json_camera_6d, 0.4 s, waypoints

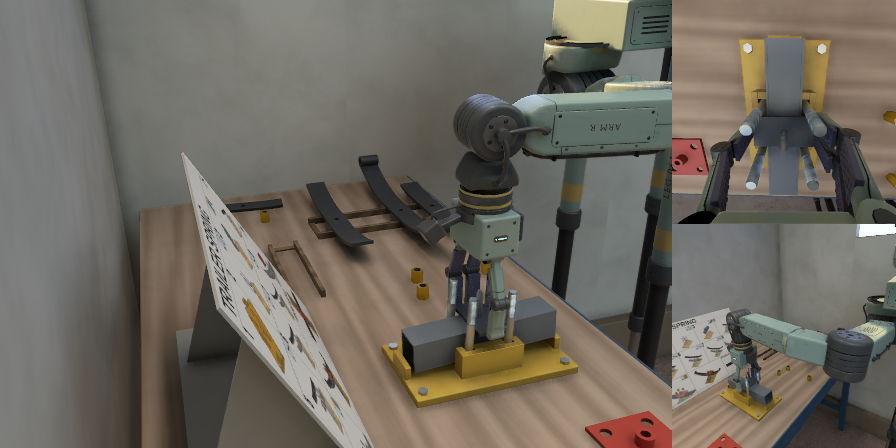R 187 114 840, 3 93 37, -28 -35 89, 74. Base. Camera 515, -3 -92 -39
{"arm": {"position": [0.187, 0.114, 0.840], "rotation": [-0.959, 0.136, -0.250, -0.282, -0.349, 0.894], "gripper": 0.074}, "base": [0.000, 0.000, 0.000]}

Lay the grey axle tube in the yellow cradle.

{"arm": {"position": [0.184, 0.120, 0.842], "rotation": [-0.959, 0.137, -0.249, -0.282, -0.349, 0.894], "gripper": 0.063}, "base": [0.000, 0.000, 0.000]}
